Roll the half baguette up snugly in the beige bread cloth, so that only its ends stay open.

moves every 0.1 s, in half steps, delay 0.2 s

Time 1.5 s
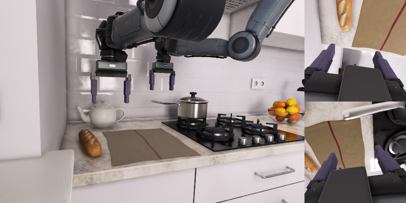C507 R510518477500600500594500535094e578474418 L464526400500600500594500535094e506478321

hold
B504498506
B513494521
B523490537
B529487547
B528488545
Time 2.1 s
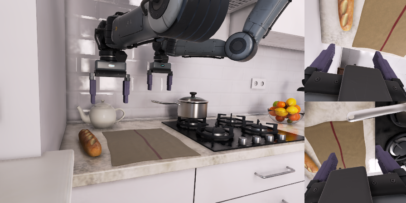C507 R505518479500600500592500539094e576474421 L462526400500600500592500539094e507478322

B521491533
B509496515
hold
hold
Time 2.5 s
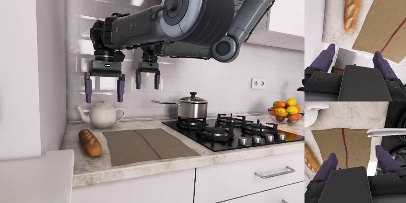C507 R491518485500600500587500549094e568474437 L458526402500600500587500550094e513478329

hold
hold
hold
R521514461500502500460 L492508509500500500496
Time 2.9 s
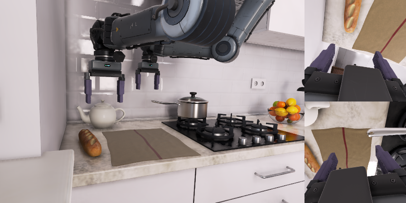C507 R492518484500600500587500549094e568474436 L459526401500600500587500549094e513478329

R542528422500504500460 L483516517
R552534404500504500460 L482520519
R549532407500504500500 L480520521
R549532409498504500460 L480520521
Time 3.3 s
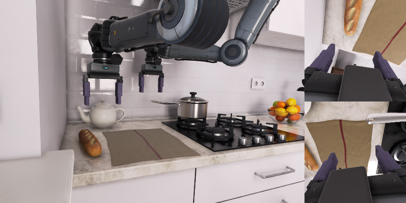C507 R499523470500600501588500547082e579479429 L456529404500600500587500549090e511479332

R549532407498504500463 L480520521
R549532409 L477522524
R548534411500504500500 L473526528
R549534409500506500500 L473528528
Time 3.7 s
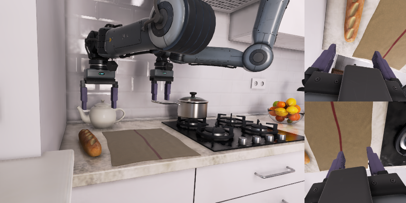C507 R510530450500600500589500545054e595483420 L451534409500600500587500549090e507481338

R549536409498506500500 L473530528
R548536411498506500500 L475530528
R547538411500506500500 L475530528
R548540411500506500500 L475532526500502500500
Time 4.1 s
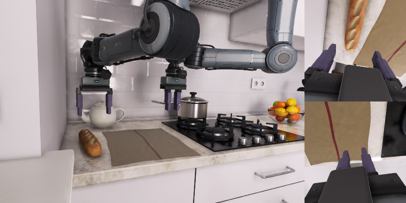C507 R521538430500600500591500541030e610483416 L445540415500600500587500549090e502483345

R548540413500506500500 L477534524
R546542413498508500500 L478534522
R543540418498508500500 L480530521
R528524448 L488518512
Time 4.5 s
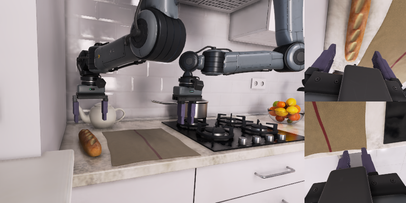C507 R530545413500600501593500537030e619482417 L441547420501600500587500549090e498484350

R509506485500502500500
hold
hold
R500500500 L502532498
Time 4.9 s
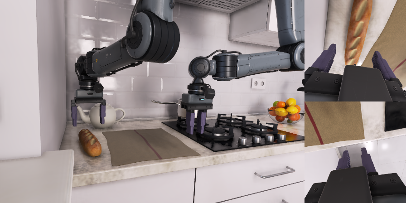C507 R535550404500600500594500533030e623481418 L438550422500600500587500549090e496484353

L503562494
L503572494
L502568498502502500490
R500500500 L500552500
